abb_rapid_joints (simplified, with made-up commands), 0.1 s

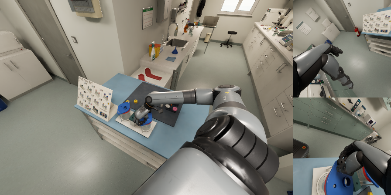R joints 19 73 -46 106 101 -46 -61, 457 -273 169, 0 0 -100, 23 97 0, 24, tips 17 27 124, 25 66 124, 6 67 124, -13 40 66. L joints -24 71 65 127 90 -97 16, 371 482 600, 0 0 -100, -100 0 0, 96, tips 17 13 122, 29 -106 123, 6 -107 125, -18 -107 121. Torso joints 928. Base. Head -38 45. Camera 114 -50 826, 56 -44 -71, -62 -79 0
T_ROB_R: MoveAbsJ [19.0,73.3,-45.7,106.3,100.7,-45.6,-60.8], v10, fine, tool0;
T_ROB_R: g_MoveTo 23.5;
T_ROB_R: Set_thumb [16.9,26.5,123.5];
T_ROB_R: Set_index [25.3,66.5,124.2];
T_ROB_R: Set_middle [5.6,66.7,124.4];
T_ROB_R: Set_ring [-13.1,40.1,66.3];
T_ROB_L: MoveAbsJ [-24.3,70.8,65.3,127.3,89.8,-96.9,15.7], v10, fine, tool0;
T_ROB_L: g_MoveTo 96.0;
T_ROB_L: Set_thumb [16.9,12.7,121.9];
T_ROB_L: Set_index [29.1,-106.0,123.5];
T_ROB_L: Set_middle [5.6,-106.9,124.6];
T_ROB_L: Set_ring [-18.0,-107.0,121.0];
Set_torso [928.2];
Set_base [0.0,0.0,0.0];
Set_head [-38.1,45.0];

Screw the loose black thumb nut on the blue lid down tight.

T_ROB_R: MoveAbsJ [16.8,75.6,-46.5,110.0,94.8,-38.3,-48.8], v150, fine, tool0;
T_ROB_R: g_MoveTo 20.8;
T_ROB_R: Set_thumb [16.9,25.6,123.5];
T_ROB_R: Set_index [25.3,68.5,124.3];
T_ROB_R: Set_middle [5.6,61.7,124.3];
T_ROB_R: Set_ring [-13.4,40.9,65.6];
T_ROB_L: MoveAbsJ [-24.4,70.7,65.4,127.4,89.8,-97.0,15.7], v10, fine, tool0;
Set_base [-0.1,0.0,0.0];
Set_head [-38.0,45.0];
